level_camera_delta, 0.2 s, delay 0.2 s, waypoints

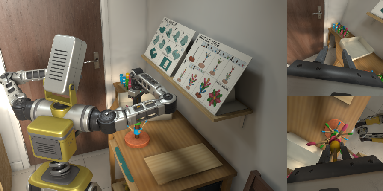R -30 792 1338, 0 100 -1, -55 0 -83, 31. L -409 669 1490, 32 46 83, 93 0 -37, 46. Base. Camera 1047, 1 47 88, 100 -1 0

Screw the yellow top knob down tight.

R499499500500501500510 L500500500500500500500 B500500500
